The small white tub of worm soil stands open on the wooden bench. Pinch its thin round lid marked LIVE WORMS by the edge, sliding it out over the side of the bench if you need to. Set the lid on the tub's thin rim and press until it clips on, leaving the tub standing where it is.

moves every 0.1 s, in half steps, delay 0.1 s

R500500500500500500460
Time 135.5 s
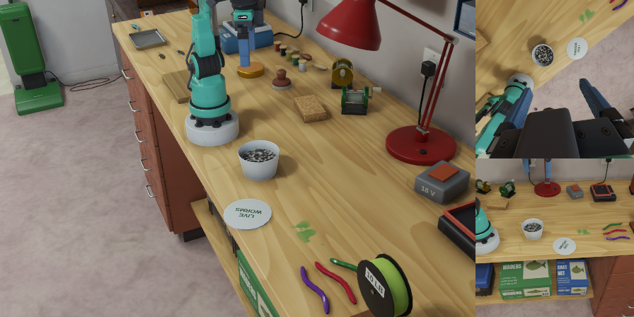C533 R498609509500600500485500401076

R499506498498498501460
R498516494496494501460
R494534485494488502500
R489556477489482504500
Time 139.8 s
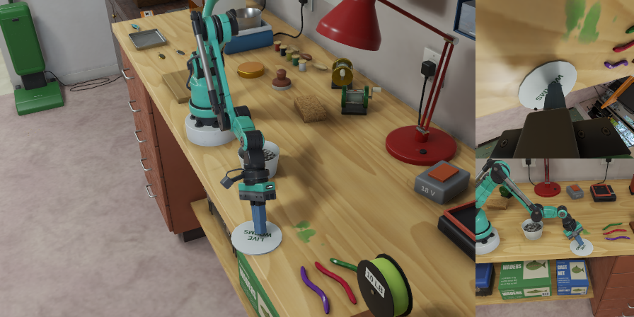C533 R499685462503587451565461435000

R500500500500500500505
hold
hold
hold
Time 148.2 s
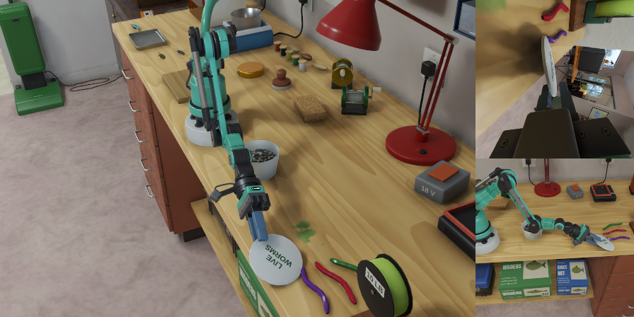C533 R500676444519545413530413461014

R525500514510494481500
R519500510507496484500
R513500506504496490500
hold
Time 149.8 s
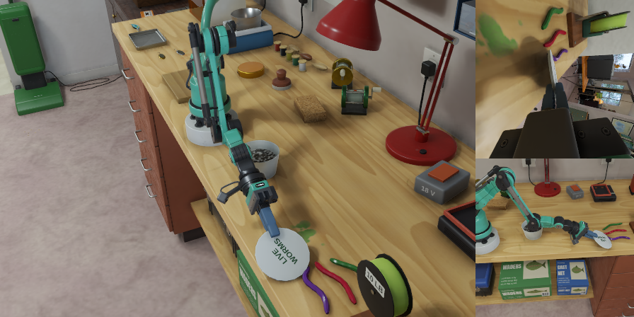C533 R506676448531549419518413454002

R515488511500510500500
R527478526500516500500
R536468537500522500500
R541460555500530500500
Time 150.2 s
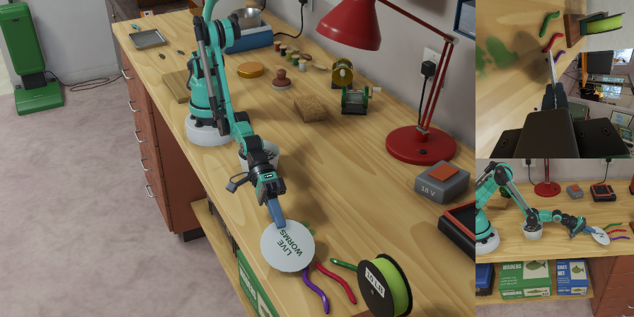C533 R511672453521549416513413452003

R541456570498536501500
R533456582497536499500
R523460590497536499500
R509468593497536499500
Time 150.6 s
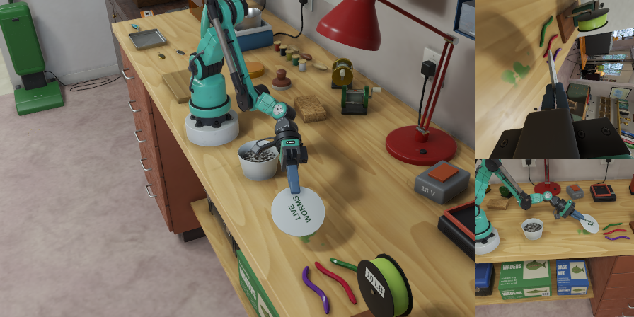C533 R518663468502549413502413451003

R501474599498536501500
R494482599500534500500
R486488600500534500500
R479494603500534500500
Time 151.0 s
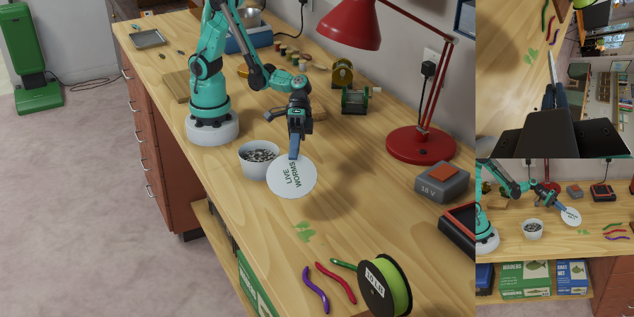C533 R518658489479548415489412454003

R473498601500532500500
R469502601500530500500
R466504598500530500500
R465506585500528500500
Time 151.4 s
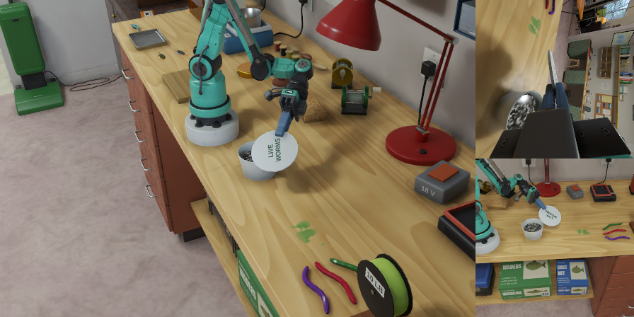C533 R511657512460546421479411459003

R469506573503522501500
R477506550503516501500
R485504532502510499500
R493502514
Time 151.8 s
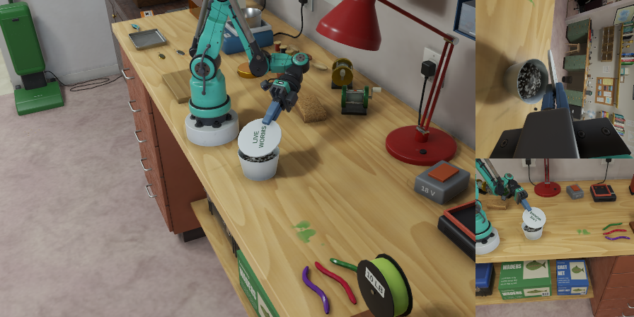C533 R505658525449546427473411462003

R497502503
R500502500501502502500
hold
hold
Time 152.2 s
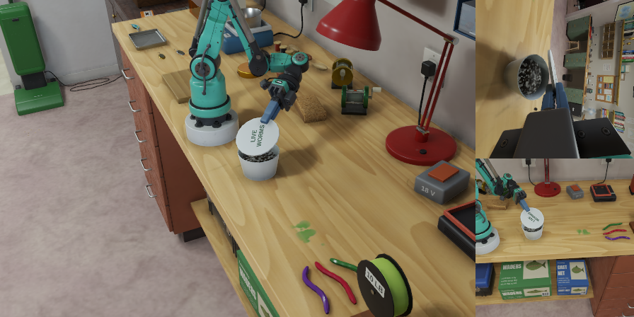C533 R505658526448546428473411462003

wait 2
R497508499502500499509
R497518497503500497500
R499522496505500496500
R500522500507500495500
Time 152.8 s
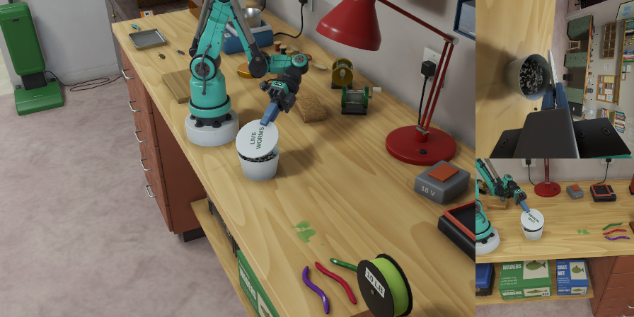C533 R504660526448548429472412461003

R505522507513500490500
R509524512522500485509
R509526512529500480509
R508524510528500478509
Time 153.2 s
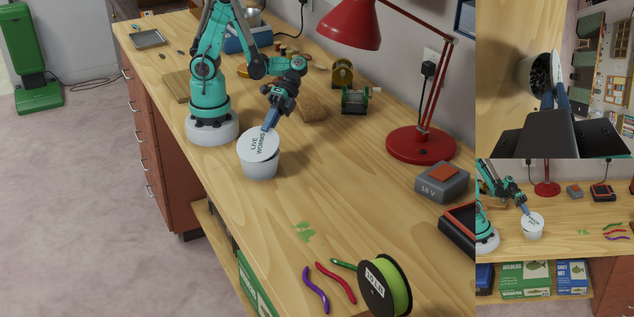C533 R505665527452557434467418453006

R505518507521500483509
R504514505515500490509
R501508504509500494509
R500504500503500497509
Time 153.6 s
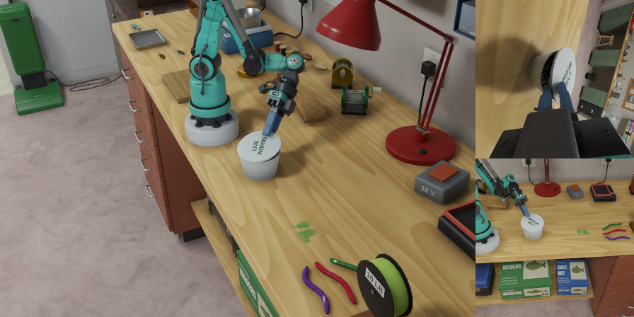C533 R506669529459572444458430442011

R500502500501500497509
R500500500500500500509
R500500500500500500509
R500500500500500500537
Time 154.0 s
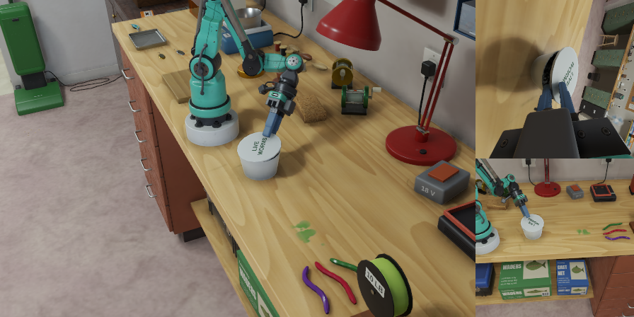C533 R507669529460573445457432441012

hold
hold
hold
R500498500500500500460
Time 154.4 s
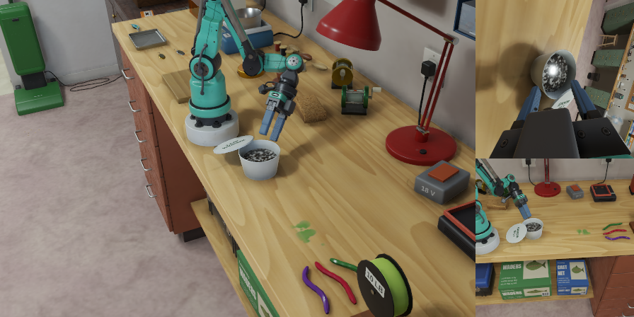C533 R507669529460573445457432441049

R501492504500500500460
R505484507502500499460
R499474498507500495460
R490470487512500491476
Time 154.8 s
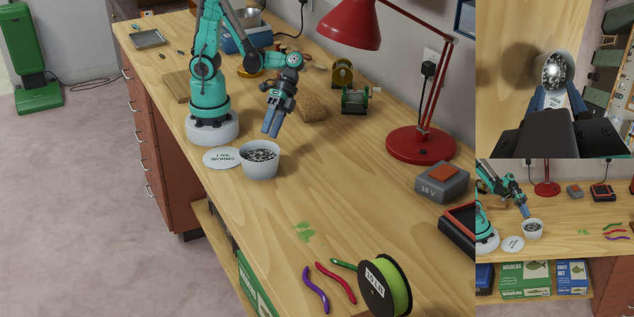C533 R507666529460574446457433440013

R477486470513500490500
R469504461512500491500
R473514464509500494500
R481520475505500496500
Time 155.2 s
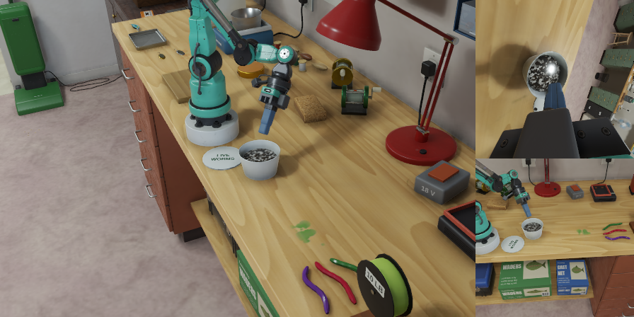C533 R503664524465581452453441435000

R490520485503500497500
R495516493
R497508497
hold
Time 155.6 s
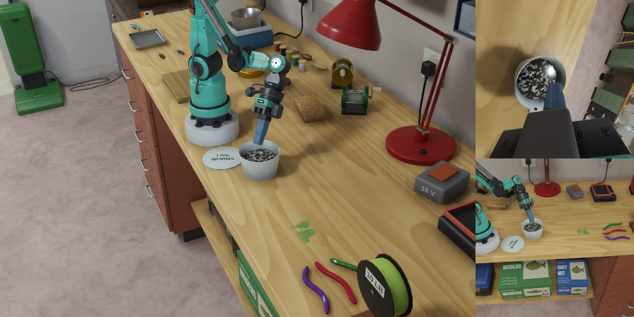C533 R500668520467583455451444433000

R500500500
hold
R500500500502498499500
R498500501504496499500
R494500502508494499500
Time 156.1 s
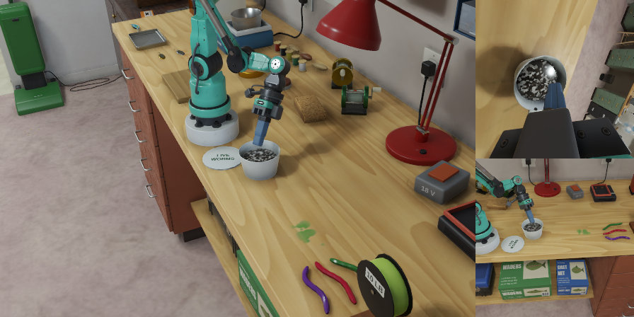C533 R500668520467583455452444432000

R490500506518488497500
R484500509526482494500
R480500508527480493500
R478500509529480493500
